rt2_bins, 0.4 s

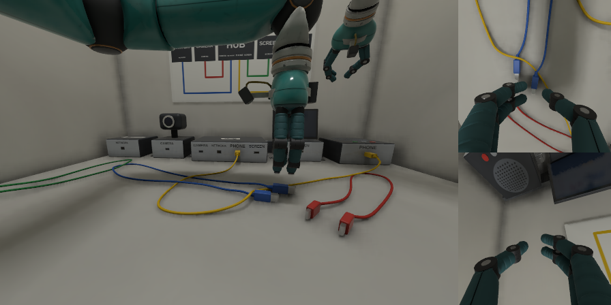R 796 -172 1130, 77 -12 -62, 16 99 1, 20, tips 0 -19 146, 12 18 147, -12 18 147. L 475 4 912, 0 0 -100, 100 4 0, 23, tips 0 20 145, 12 -20 147, -12 -20 147. Base. Head 16 12. Camera 189 26 986, 94 27 -21, 27 -96 0

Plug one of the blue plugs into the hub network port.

0 128 128 128 128 128 128 215 128 128 128 128 128 128 128 128 128 127 128 123 129 130 117 208 128 128 128 128 128 128 128 128 128 128 128 128 128 128
